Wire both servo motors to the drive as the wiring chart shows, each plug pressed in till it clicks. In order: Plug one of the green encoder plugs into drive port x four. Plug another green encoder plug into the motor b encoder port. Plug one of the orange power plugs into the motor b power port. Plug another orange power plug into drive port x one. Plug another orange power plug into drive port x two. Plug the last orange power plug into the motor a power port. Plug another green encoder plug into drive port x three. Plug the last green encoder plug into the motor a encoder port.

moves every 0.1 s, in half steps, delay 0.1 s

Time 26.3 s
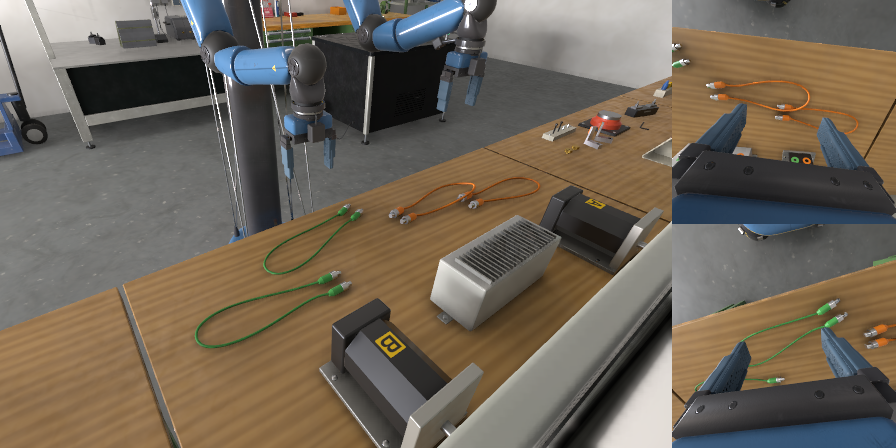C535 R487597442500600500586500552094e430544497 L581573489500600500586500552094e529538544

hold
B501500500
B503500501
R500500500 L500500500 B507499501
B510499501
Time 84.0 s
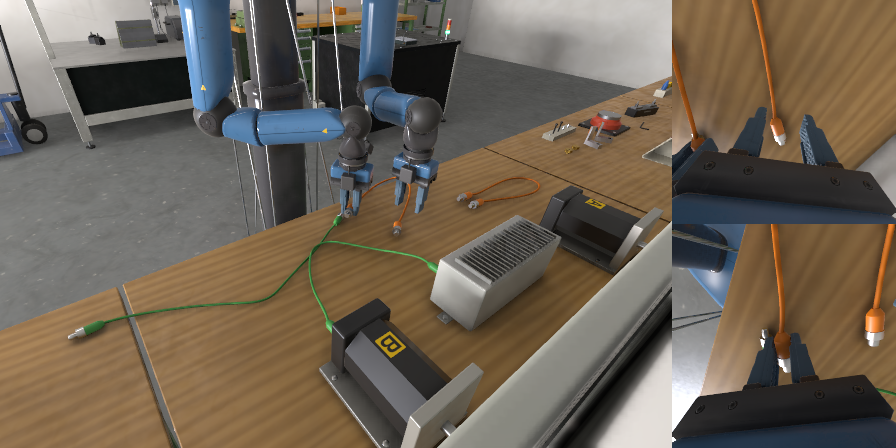C535 R511627445501600500596500471020e433570456 L548622442500600500583500444053e530570520

R494500500 L478500474498446500500
R500500500 L482500478500462502500
L484500482500478502500
L490500488500490500500
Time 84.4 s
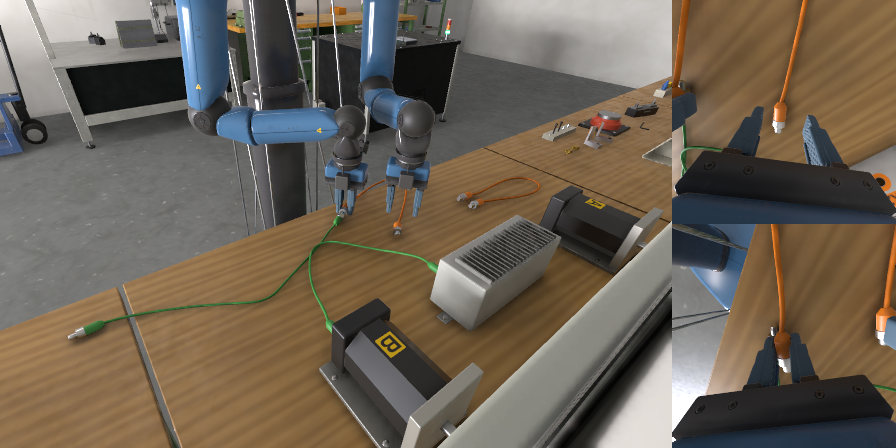C535 R509627445500600500596500471020e430570456 L544622437500600500597500476054e531570516

hold
hold
hold
hold
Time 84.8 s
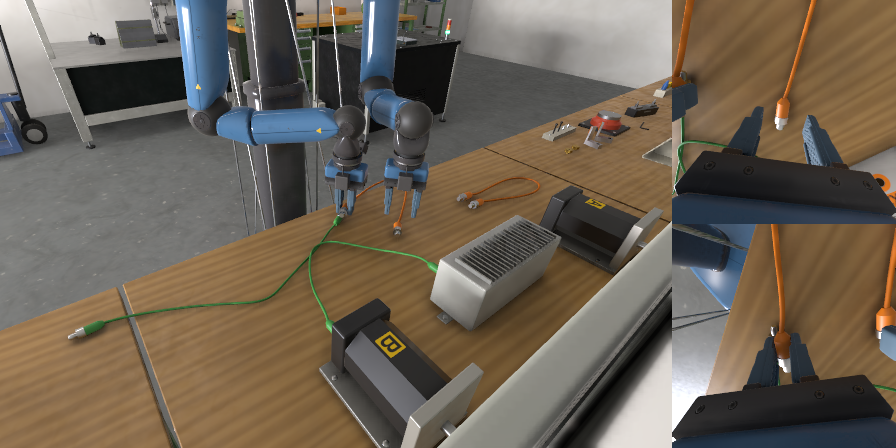C535 R509627445500600500596500471020e430569456 L543622436500600500598500479054e531570514

hold
hold
L498500498500500500487
L496502494
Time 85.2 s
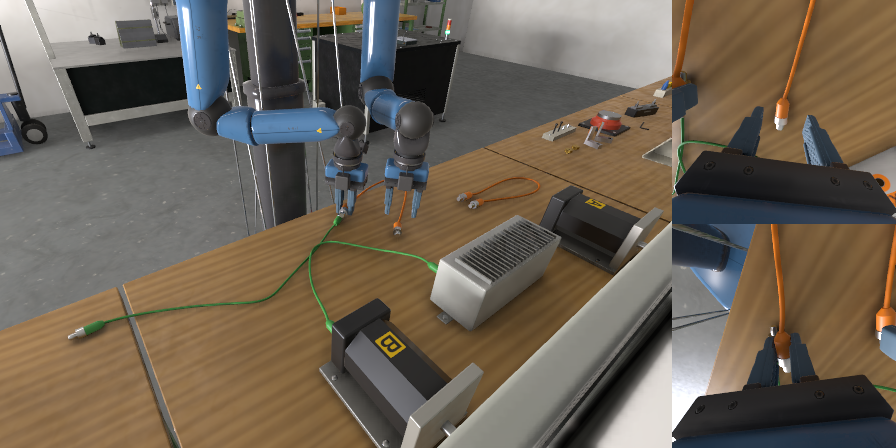C535 R509627445500600500596500471020e430570457 L543622436500600500598500478054e531570514

L498514496500496500500
L500530498500490500500
L500540498
L498542498500494500500
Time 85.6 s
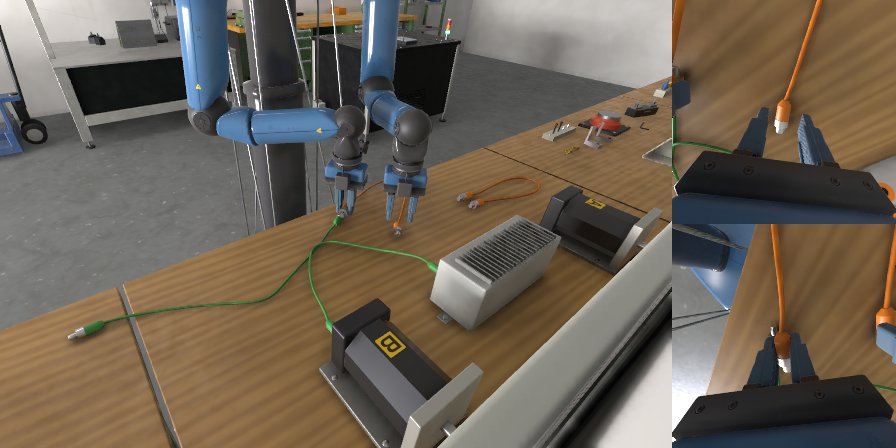C535 R509627445500600500596500471020e430570457 L543626435500600500599500483041e531570514

L498538498
L500528500
L500514500
hold
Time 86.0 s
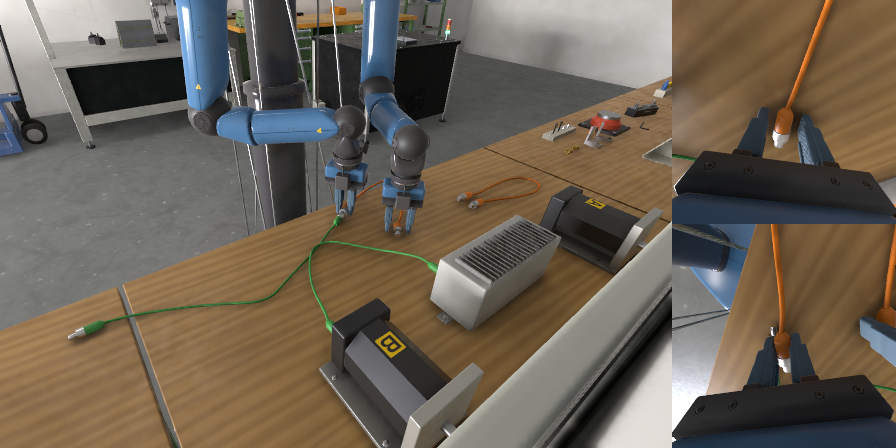C535 R509627445500600500596500471020e430570457 L542634435500600501599500485041e531570513

hold
L500498500498500500460
hold
hold
hold
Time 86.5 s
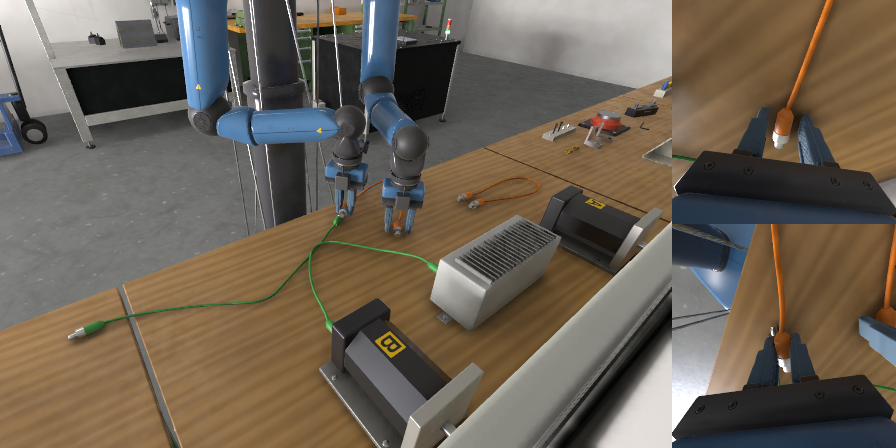C535 R509627445500600500596500471020e430570457 L542634434500600500599500485041e531570514

hold
hold
hold
hold
R500478492 L502482500
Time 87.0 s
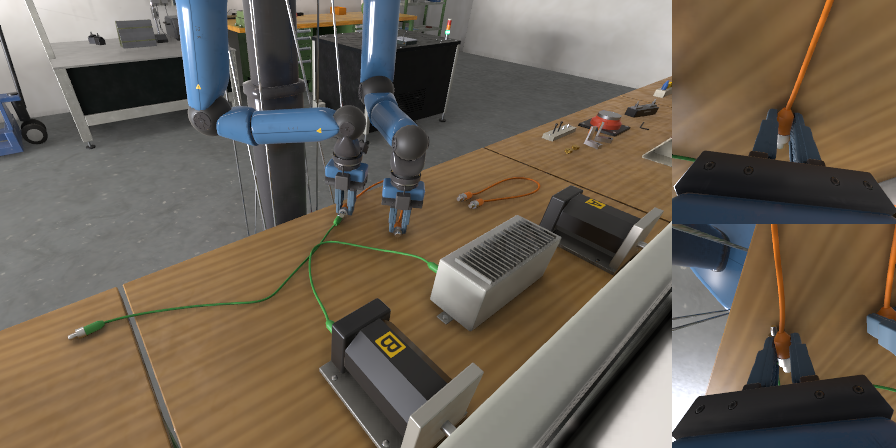C535 R509627445500600500596500471020e430570457 L542634434500600500599500485020e531570514

R500456478500498500500 L508462498
R499448448500490500500 L516452494500494500500
R497454418500482502500 L526448492502486500500
R494472398500474502500 L538446489502478500500
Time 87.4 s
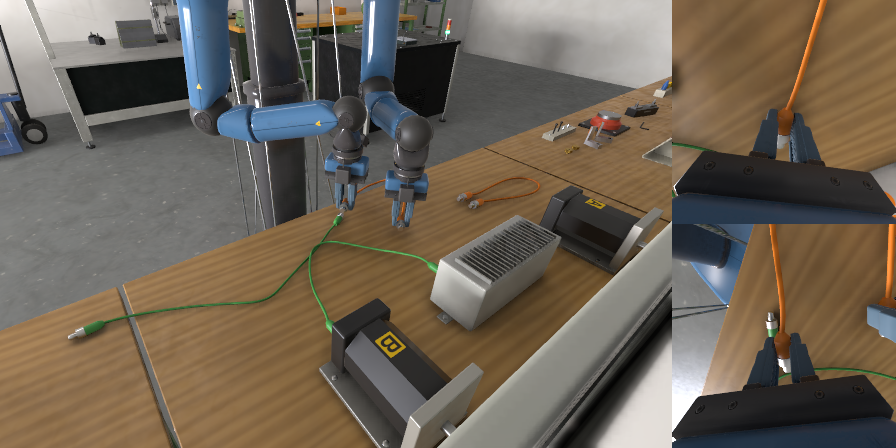C535 R509620439501600501597499475020e431570457 L544627434500600499599500486020e531570513

R494492388500466500500 L548448487500472500500
R496500386498460500500 L558466483500466500500
R496502388498456500500 L568486481502460500500
R494502388498454502500 L574498481502458500500
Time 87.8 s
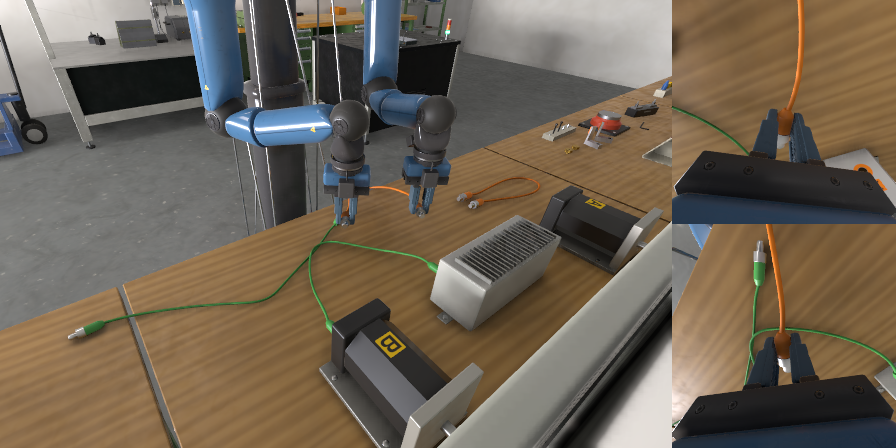C535 R508616416501600502600499499020e441570456 L554617431500600500600500507020e533570508

R494500388498456502500 L574500481500460500500
R494500388500456500500 L574502479500460500500
R494502388500456500500 L574504479500460498500
R496506386498460502500 L568512477500466498500
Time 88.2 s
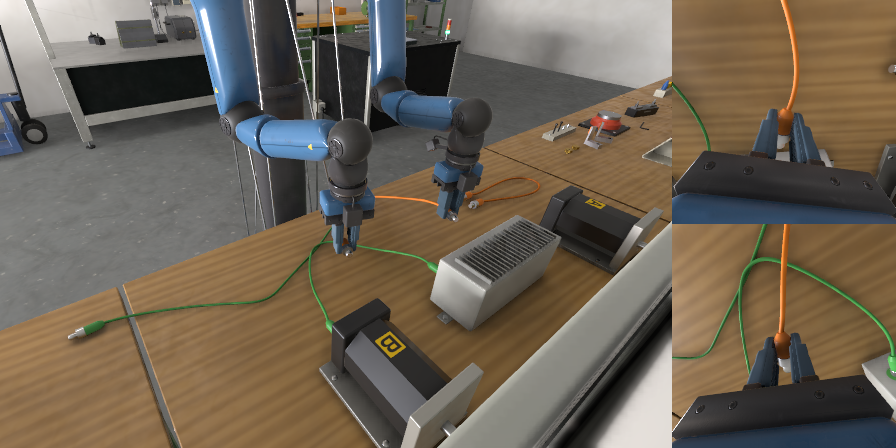C535 R507617392500600502595499532020e451570446 L571617427499600500593501538020e539568499

R498510388498464502500 L558518477500474500500
R502520402500472500500 L550520479500482500500
R507528420500480500500 L540518481500488498500
R507528444498490500500 L530518484500494498500
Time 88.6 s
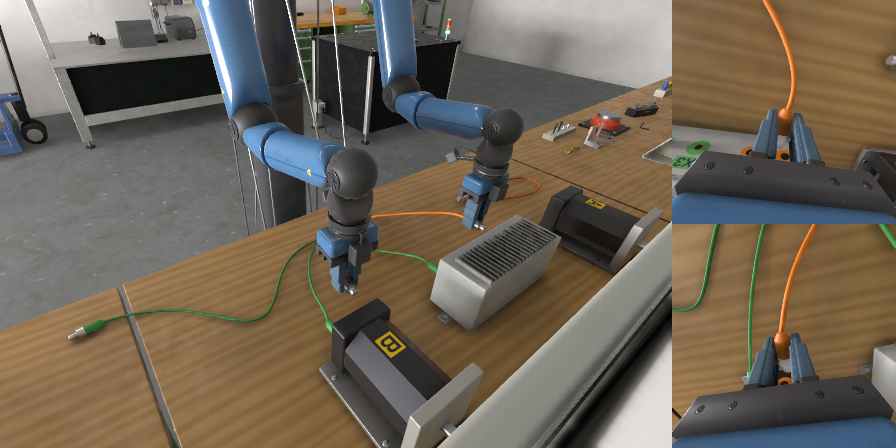C535 R507620368499600503583499555020e460566431 L584621422499600501582501557020e545565491

R505522466 L522516488
R504514486
L502500500
hold
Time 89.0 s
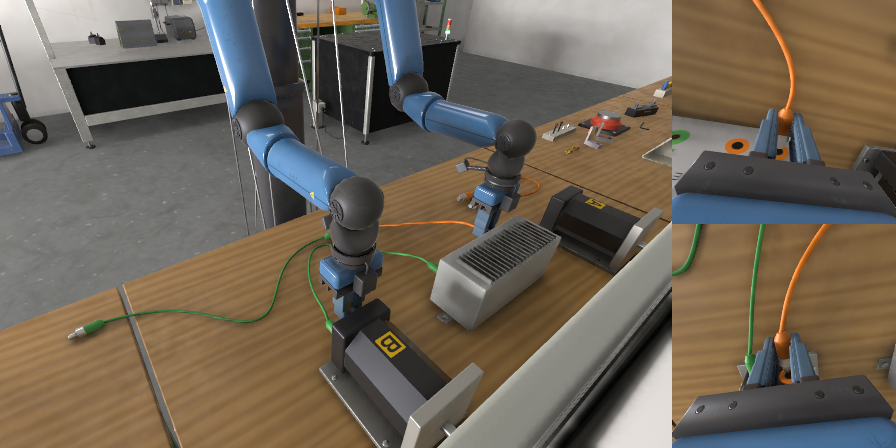C535 R508625359499600502581500559020e464563424 L589624419499600501581500559020e548563488

hold
hold
hold
hold
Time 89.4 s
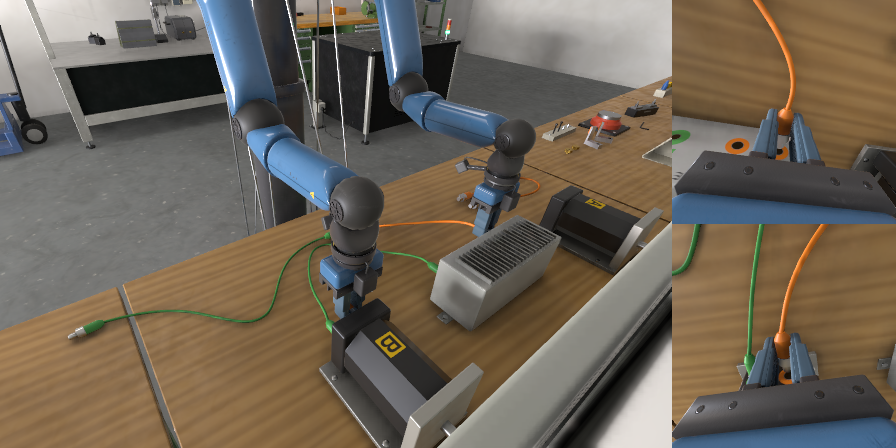C535 R508625360499600502581500559020e464563424 L589624419500600501581500559020e548563488

R500498500
hold
R502498496 L502500498
R504498492500498500500 L504500494502498500500
R506498490 L508498490
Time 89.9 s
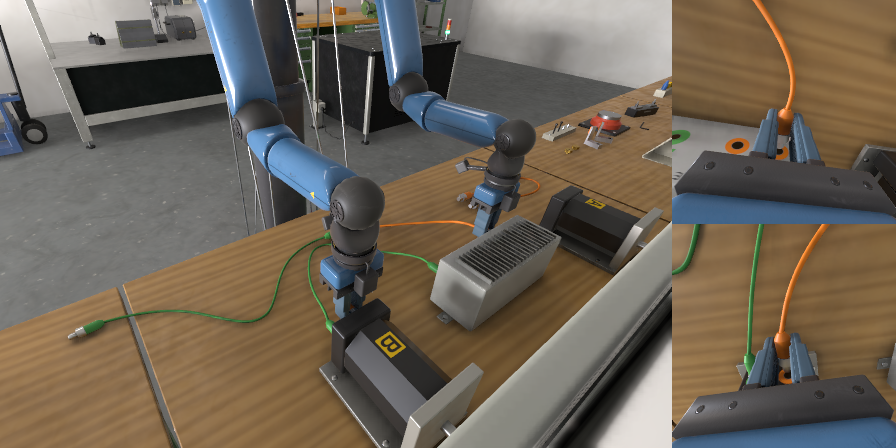C535 R509625359499600502581500559020e464563424 L589624419500600501581500559020e549563487

R508498488 L508500488
R510498486 L510500486
R512498486 L512498484
R516498478 L518498478498500500500
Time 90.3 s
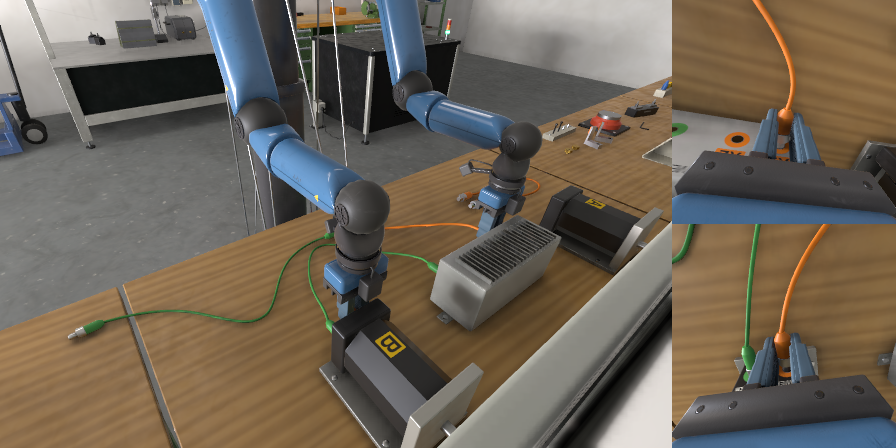C535 R510624357499600502580500560020e466561421 L591624417499600502580499560020e550561484

R522496470 L522498472
R522496470 L522496472
L522498472
R510498486 L512498484
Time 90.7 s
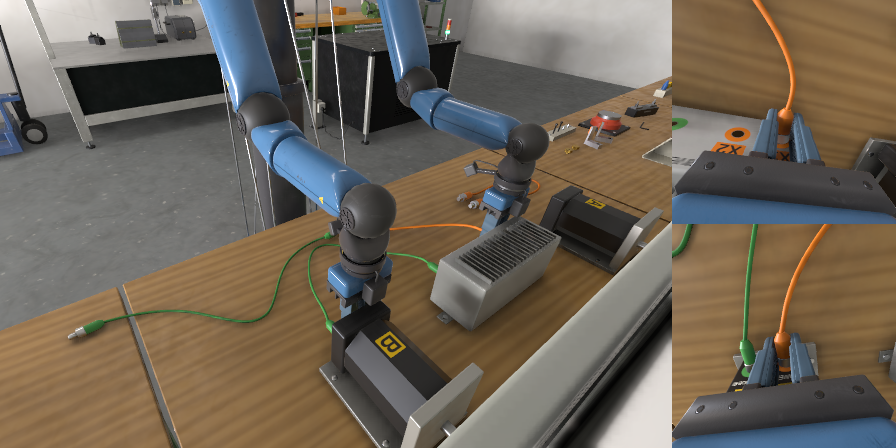C535 R511624355498600504580500560020e469558417 L592624415498600503580500560020e553559480

R504498494 L504500496
R500498500 L500500502
R498500504 L498500504
L498500504
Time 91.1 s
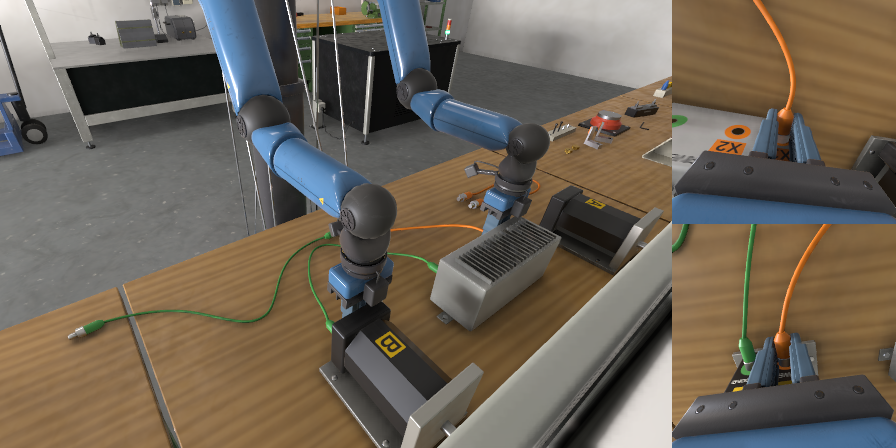C535 R511624355498600503580500560020e467560419 L592624415499600502580500560020e552560482

R498498502 L498500504
hold
hold
R500498500 L500500502
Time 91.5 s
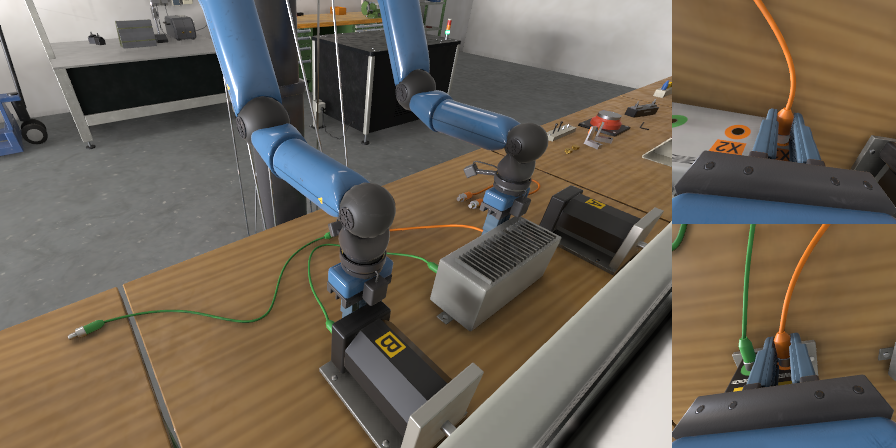C535 R511624355499600502580500560020e467560420 L592624415499600501580500560020e552561483

R500498500500500500513 L500500500500500500513
hold
R500500500
hold
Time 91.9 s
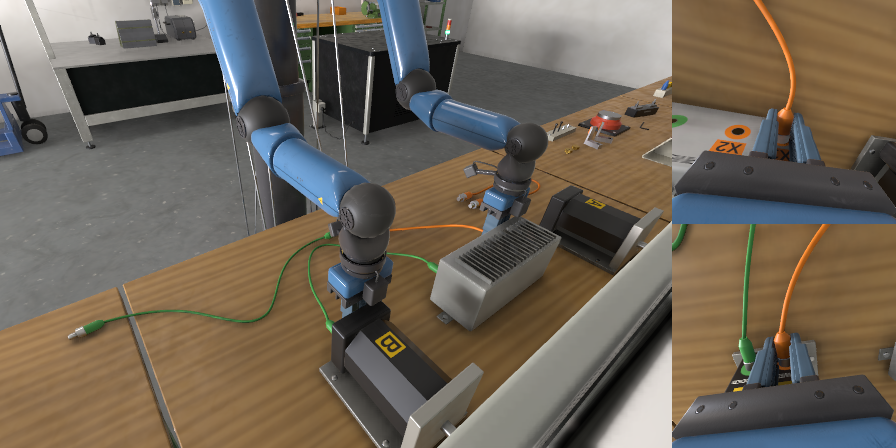C535 R511624355499600502580500560022e467560420 L592624415499600501580500560020e552560483

R500498500
hold
hold
hold
R498476508 L496480506
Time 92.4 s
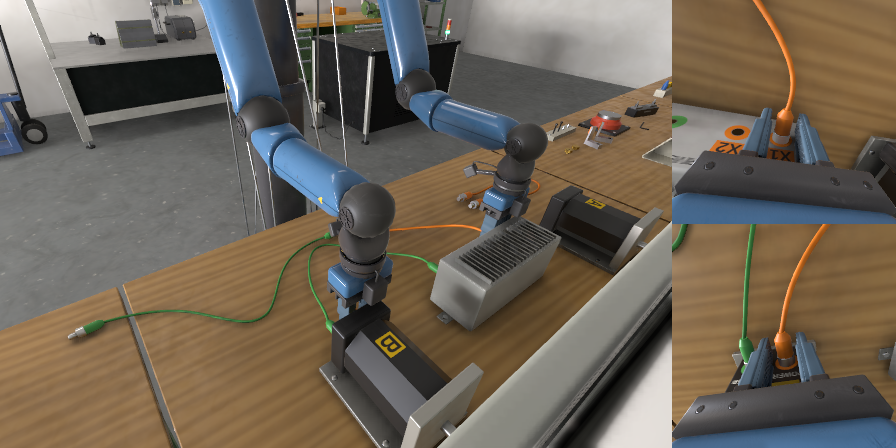C535 R511624355499600502580500560033e467560420 L592624415499600501580500560033e552560483

R498452522500502500500 L494462516500502500500
R515442552500510500500 L491454536500508500500
R537444577500520500500 L489458554500516500500
R555464595500530500500 L489466568500528500500
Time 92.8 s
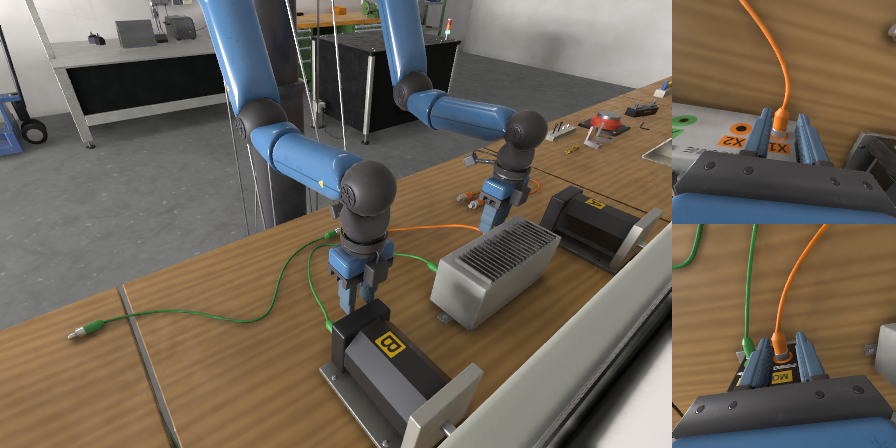C535 R513616360499600502582500557033e466562424 L591618418499600501582500557033e550562486

R568488601500540500500 L491474576500538500500
R572500599500548500500 L491486578502546500500
R570502597500552500500 L493496578502550500500
R567500593500554500500 L493500574500554500500
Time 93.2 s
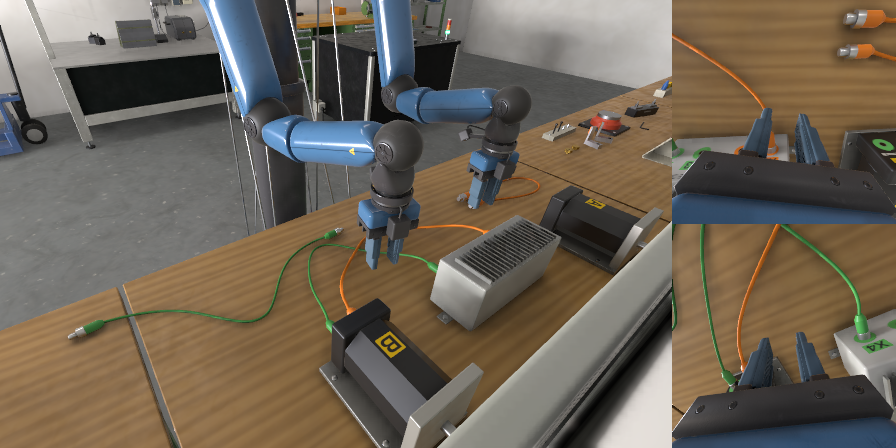C535 R526611381499600501595500531033e467565433 L589612434500600501594500533033e544567498

R567500593502556500500 L493500572500556500500
R567500595502558498500 L493500572502558500500
R567500593500558498500 L495500572502558500500
R567498591500558500500 L495500570500558500500
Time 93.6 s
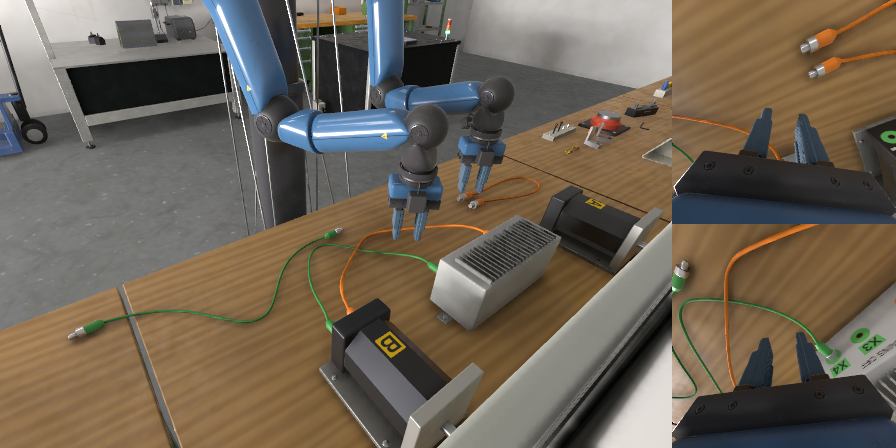C535 R541612402500600501599500489033e472565439 L587612450500600500600500492033e537570510

R567498591500558500500 L493500570500558500500
R567500593500556498500 L493504570500556500500
R567500595500554498500 L493506572502554500500
R568504597500552500500 L493508572502552500500
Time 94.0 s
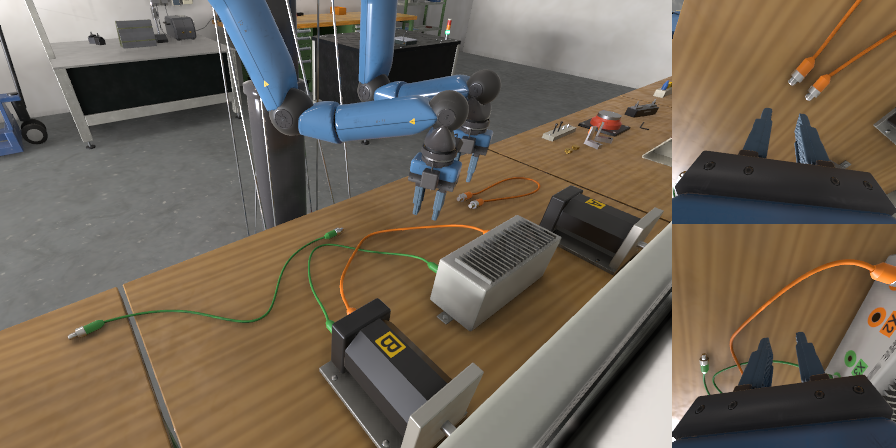C535 R556612422500600500586500448033e479562444 L586612466500600500587500450033e529570520

R567508595500548500500 L493510568500546500500
R561512585500538500500 L495512560500536500500
R553516573502528498500 L495512552500528500500
R539518555502518498500 L495510542502520500500
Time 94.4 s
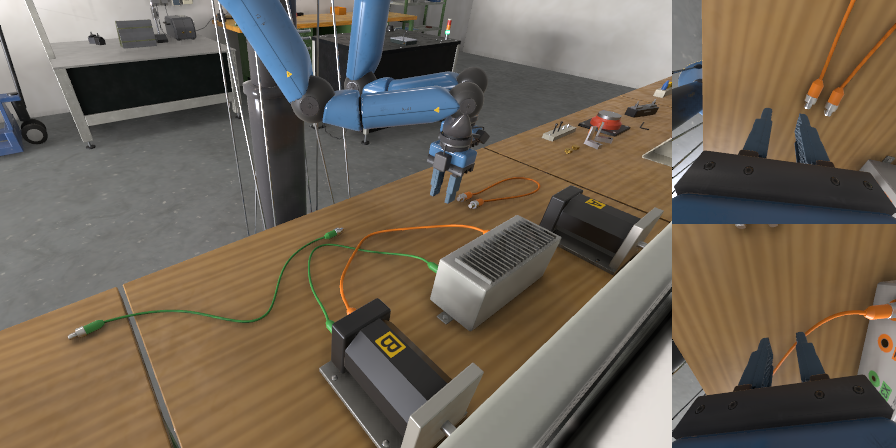C535 R570613443499600499563500422033e491557450 L584614481500600500565500424033e520570526

R525514536500510498500 L496508530502510500500
R512508516 L496506516500504500500
L498502504
hold
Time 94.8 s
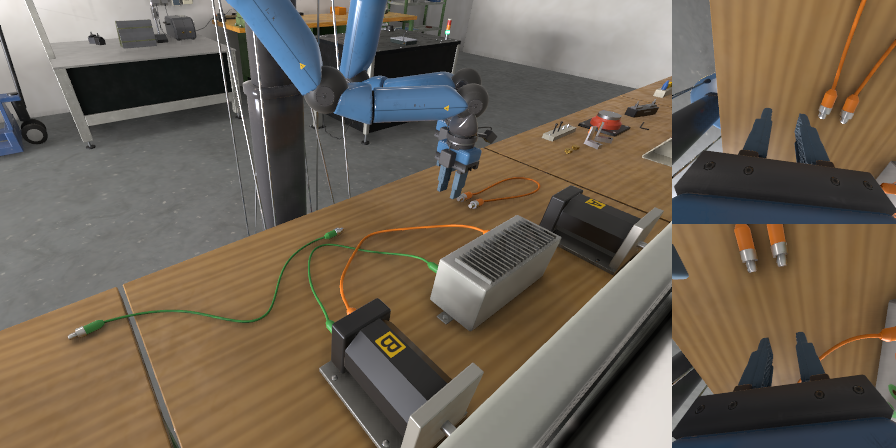C535 R576617451500600499555500417033e496554453 L584616488500600500557500418033e515569527

hold
hold
B499506500
B497515500
